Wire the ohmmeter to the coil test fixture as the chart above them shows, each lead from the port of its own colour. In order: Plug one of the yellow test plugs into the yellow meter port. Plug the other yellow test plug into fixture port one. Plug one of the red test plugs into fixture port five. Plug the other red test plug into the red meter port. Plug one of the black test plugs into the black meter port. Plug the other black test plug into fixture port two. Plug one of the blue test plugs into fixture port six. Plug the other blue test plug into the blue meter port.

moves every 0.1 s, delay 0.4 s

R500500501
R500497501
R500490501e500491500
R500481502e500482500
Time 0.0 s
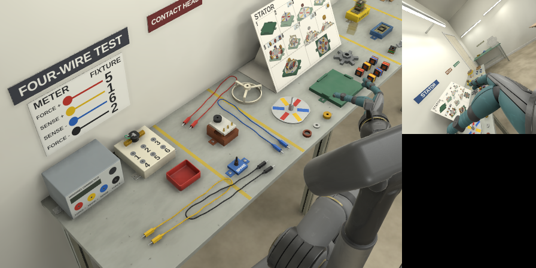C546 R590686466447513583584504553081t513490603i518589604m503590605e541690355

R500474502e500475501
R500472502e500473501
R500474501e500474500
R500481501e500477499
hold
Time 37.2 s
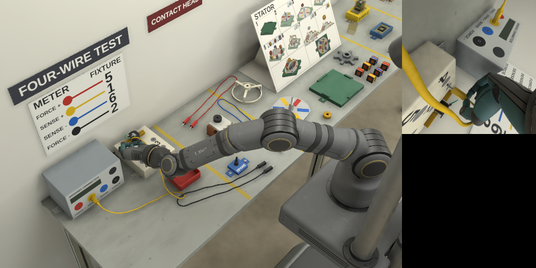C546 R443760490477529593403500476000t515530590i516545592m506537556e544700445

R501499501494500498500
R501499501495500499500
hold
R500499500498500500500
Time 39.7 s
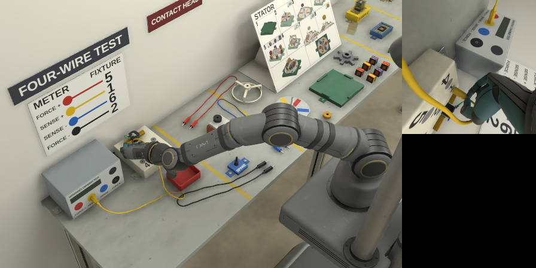C546 R444762490478541589403498477000t514532590i516546592m506538553e545698447

R499501501500500500500
hold
hold
hold
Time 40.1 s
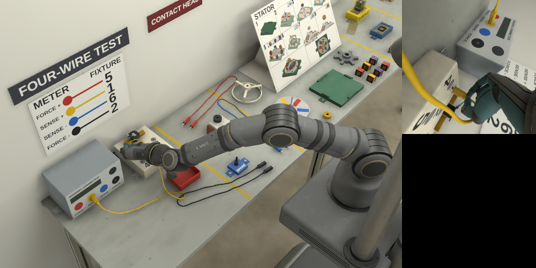C546 R445763490478541589403498477000t514533590i515547592m506538553e545699447

hold
hold
R500500501
hold
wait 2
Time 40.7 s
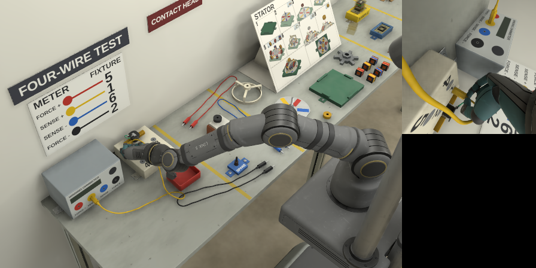C546 R444763490478541589403498477000t514532590i516546592m506538553e545698447

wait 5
Rt502511493i503486491m500499501
Rt501505497i501494495m500499504
Rt501496500i500504498m500500506
R501499501t500493501i499508499m500499507
Rt500492501i499508500
Rm500499503
Rt500498500m500500502
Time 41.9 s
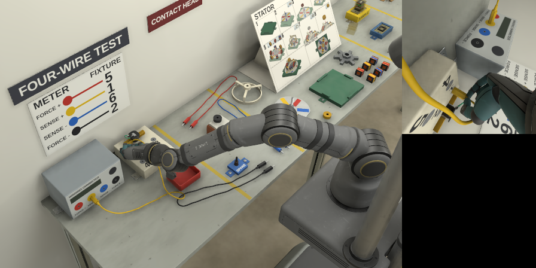C546 R444763490478541589403498477000t514532590i516546592m506537555e545698447

hold
hold
Ri500499500
R501498499
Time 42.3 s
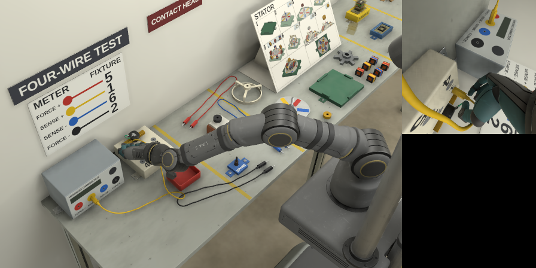C546 R444763490478541589403498477008t514525591i515554591m506536561e545698447

R504493495
R511483490499501500500
R524471485498503499500
R535463487495508498500
R542464493492515496500
R543469502487521494500
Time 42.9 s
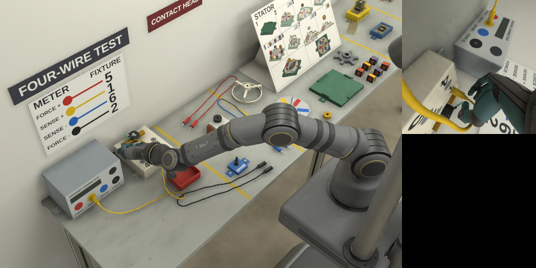C546 R445762489478541589403498477008t514525590i515554591m506536562e545698447

R543476510483525493500
R542481518479527492500
R541486525475528491500
R539491533471528492500
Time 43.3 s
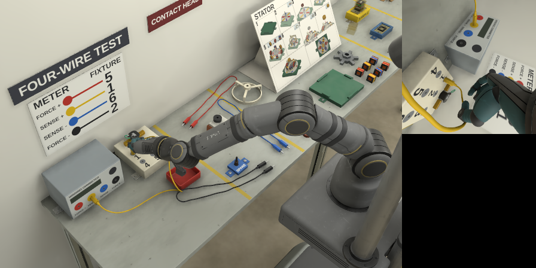C546 R458749486492548587400499491008t515525590i515554591m506536562e555683445

R536497540466527493500
R532502547464524496500
R528509553461522500500
R524515558460520505500
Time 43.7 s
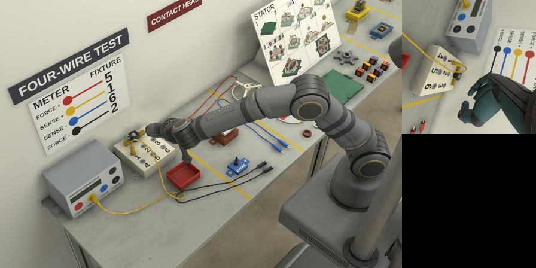C546 R471745491518566573402508517008t515525590i515554591m506536562e559678449

R520521562460518510500
R517527565461515515500
R514533566464514520500
R512537564468512525500
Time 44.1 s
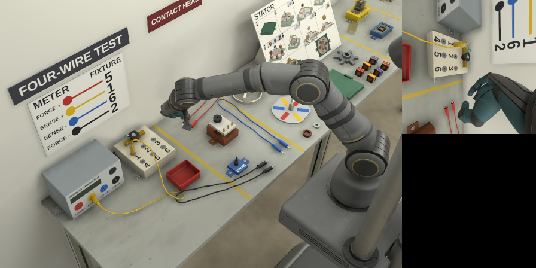C546 R483748508537589526411526538008t515525590i515554591m506536562e563678467

R509541558473511527500
R507541547479510526500
R505538533485508521500
R504530519490506516500
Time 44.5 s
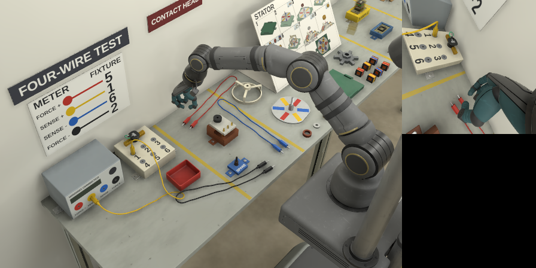C546 R487759527519596481413526541008t515525590i515554591m506536562e567689488

R502520508
R501511503498502505500
hold
hold
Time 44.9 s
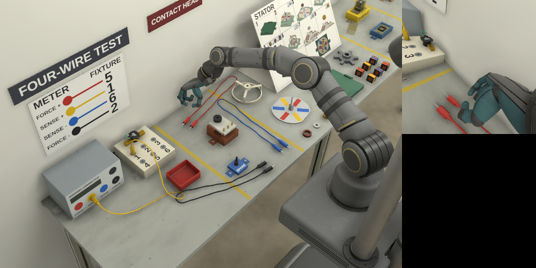C546 R488770539494592461412513545008t515525590i515554591m506536562e573700499

hold
hold
hold
hold
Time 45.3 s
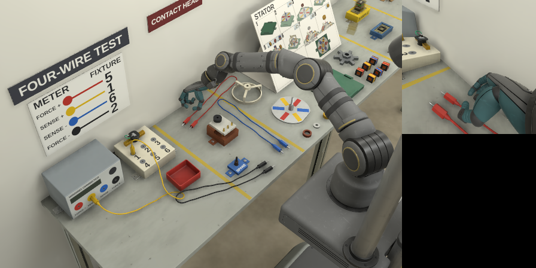C546 R488774540487590459412509547008t515525590i515554591m506536562e576705503

hold
R500500499
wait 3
R499504497
R499510494
R498517491499500500500
R498520490
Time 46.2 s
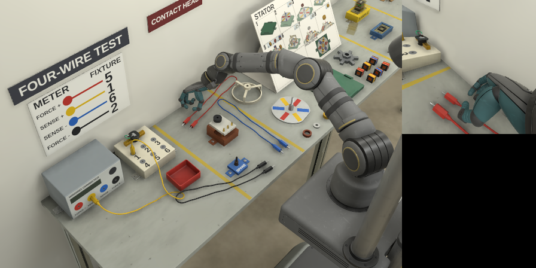C546 R488774540488590459412509547008t515525590i515554591m506536562e576705503

R498516492
R499511495
hold
R500502499
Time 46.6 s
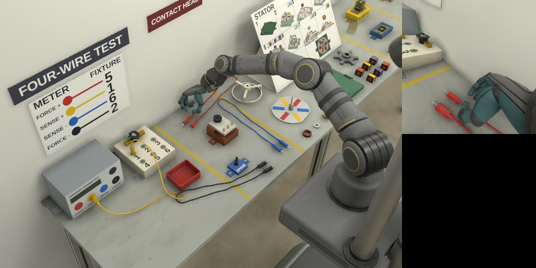C546 R488777538488590459412509547008t515525590i515554591m506536562e575705503

hold
Rt500504500i500496500
hold
Rt500504500i500496501
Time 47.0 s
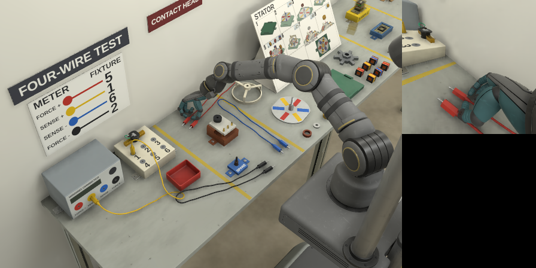C546 R487781536487590458412509547008t515525590i515554591m506536562e575707503

Ri500496501
Rt500502500i500495500
Rt500498500i500497500
Rt500501499i500497499
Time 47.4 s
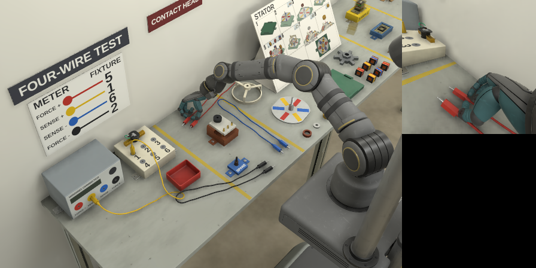C546 R487781536487590458412509547004t514527591i515551591m506536562e575707503

Rt501504498i501496498m500500498
Rm500500497
hold
R500498500t500502500i500499500m500500497
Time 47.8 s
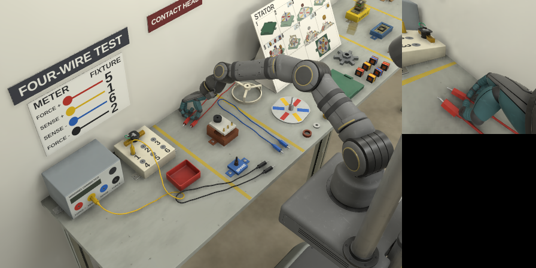C546 R487781536487590458412509547001t515528591i515547592m506536562e575707503

R500496500
R500490500i500498499m500500498
R500484500
R500476501
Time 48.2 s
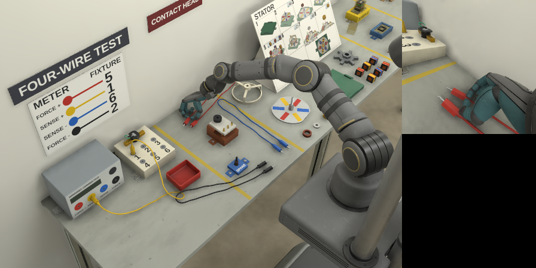C546 R487782536488590458412510547000t515530590i516545591m506536559e575707503

R500469501
R501467500
R501471500
R501480500
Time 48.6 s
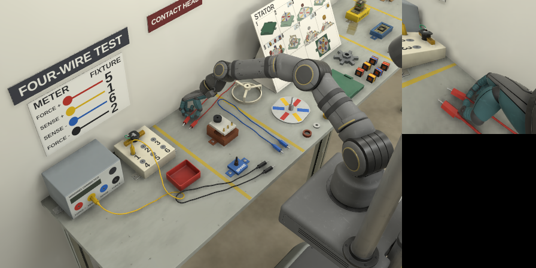C546 R487779536488590458412510547000t515530591i516545591m506537557e575705503

hold
hold
R500499500
hold
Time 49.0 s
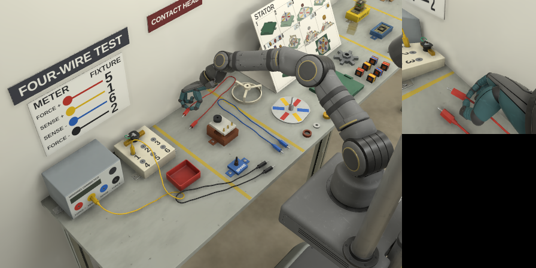C546 R487769536487590458412509547000t515530591i516545591m506537557e576700501

hold
R499491498
R497482496498502500500
R494468491489508500500
R492458488478515500500
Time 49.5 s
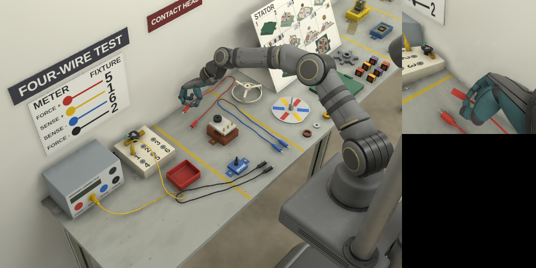C546 R487767536487590458412509547000t515530591i516545591m506537557e576699501

R491452485469522499500
R490451483464525498500
R490455482462526496500
R490458482462527495500
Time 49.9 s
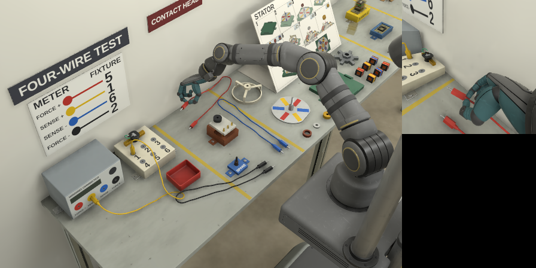C546 R485758534484585450416515552000t515530591i516545591m506537557e576696499

R490463482462527493500
R490466480462527493500
R490471480461526492500
R490475480461526491500
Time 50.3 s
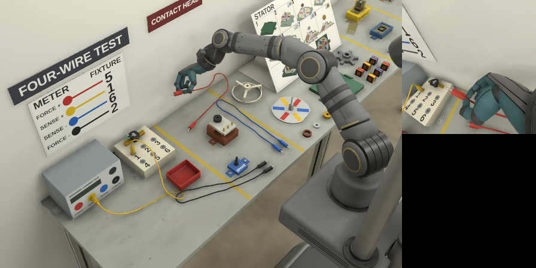C546 R482744528470563428432538562000t515530591i516545591m506536557e575693497

R490479480461526490500
R491482480462526489500e505489494
R491485479462525488500
R491488479462525488500
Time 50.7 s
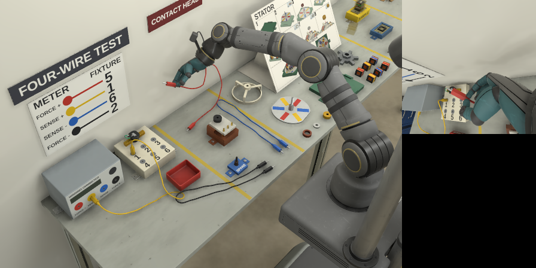C546 R478731521450532420456570556000t515530591i516545591m506536557e575690494

R491493479462525487500
R491496479462525487500
R491499479462524486500
R491502479462524486500
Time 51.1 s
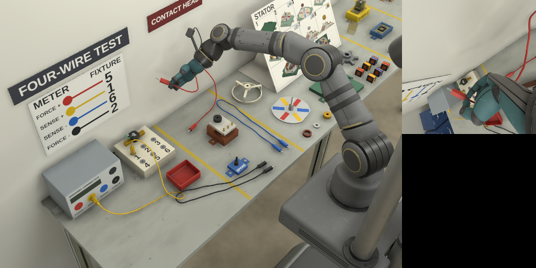C546 R473724513427503432482596523000t515530591i516545591m506536557e577685492

R490506478462524486500
R490509478462524486500
R490512478462523486500
R490515479461523486500
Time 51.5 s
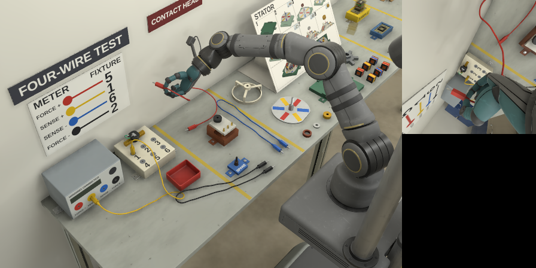C546 R469723507410491457499598482000t515530591i516545591m506536557e577682488

R490518479461522487500
R490521479461522487500
R490525480460522487500
R490528481460522487500
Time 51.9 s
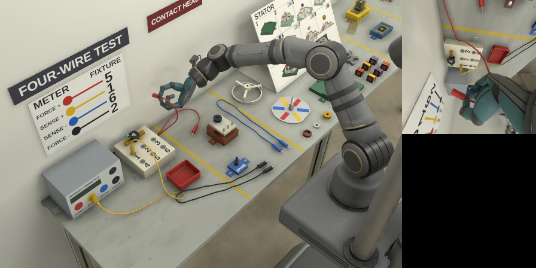C546 R465727500401494487503581441000t515530591i516545591m506536557e577680486

R490531482460521488500
R490534483461520489500
R491536485462519490500
R492536487466517491500
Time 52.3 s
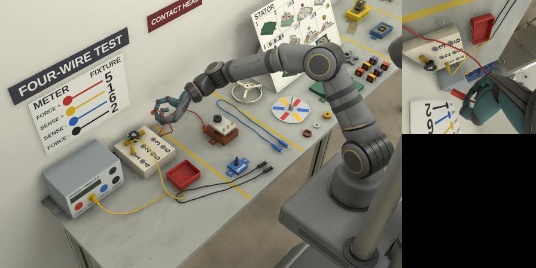C546 R462735494401510513493546411000t515530591i516545591m506536557e575681486

R495532491472514493500
R497526494479510495500
R499517497486507497500
R500510499
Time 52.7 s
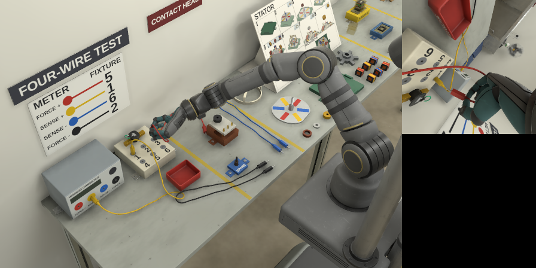C546 R458748489408531525475505403000t515530591i516545591m506536557e572687490

hold
R500501501499500500500
hold
hold
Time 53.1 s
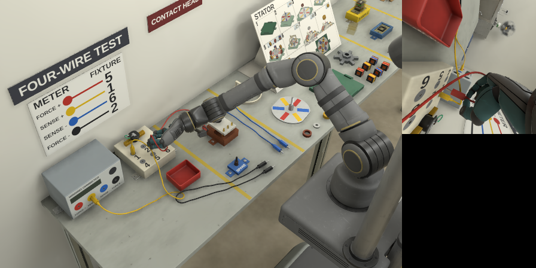C546 R458756488413540527465488407000t515530591i516545591m506536557e570692493

hold
R501501500501500498500
R501502500503500496500
R501503500504500494500
